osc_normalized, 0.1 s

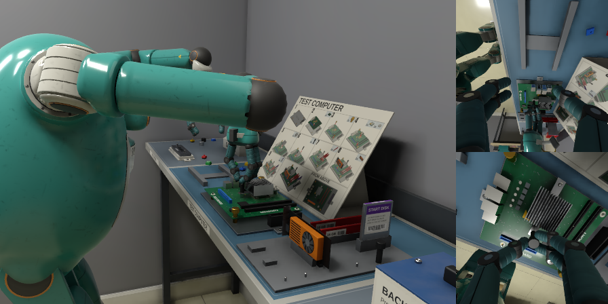R 424 -72 927, 1 -1 -100, 50 -86 1, 7, tips 0 -13 145, 12 12 146, -12 11 146. L 407 166 1013, 0 -38 -93, 100 0 0, 68, tips 0 43 145, 12 -42 147, -12 -42 147. Base. Camera 45 -966 1223, 35 91 -23, 94 -35 2

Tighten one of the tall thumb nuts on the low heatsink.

[0.004, 0.000, 0.000, 0.007, -0.001, -0.333, 1.00, 0.000, 0.000, 0.000, 0.000, 0.000, 0.000, 0.000, 0.000, 0.000, 0.000, 0.000, 0.000, 0.000, 0.000, 0.000, -0.08, 0.000, 0.000, 0.000, 0.000, 0.000, 0.000, 0.000, 0.000, 0.000, 0.000, 0.000, 0.000]
